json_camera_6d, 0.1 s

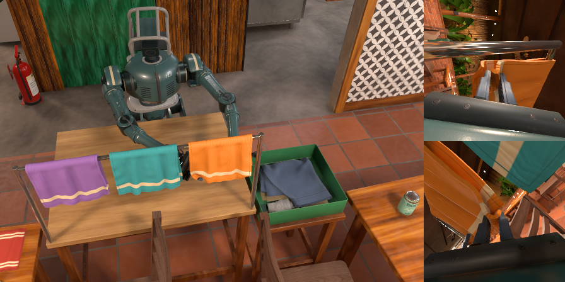R -43 137 1571, 61 35 -71, -47 88 3, 16. L 126 104 1581, 12 30 -95, -24 -92 -32, 16. Base. Camera 2242, 1 -72 -69
{"right": {"position": [-0.043, 0.137, 1.571], "rotation": [-0.638, -0.315, -0.703, -0.467, 0.884, 0.028], "gripper": 0.016}, "left": {"position": [0.126, 0.104, 1.581], "rotation": [0.963, -0.265, 0.039, -0.239, -0.917, -0.321], "gripper": 0.016}, "base": [0.000, 0.000, 0.000]}

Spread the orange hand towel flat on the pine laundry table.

{"right": {"position": [-0.044, 0.136, 1.571], "rotation": [-0.638, -0.315, -0.703, -0.467, 0.884, 0.028], "gripper": 0.009}, "left": {"position": [0.126, 0.104, 1.583], "rotation": [0.963, -0.265, 0.039, -0.239, -0.917, -0.320], "gripper": 0.009}, "base": [0.000, 0.000, 0.000]}
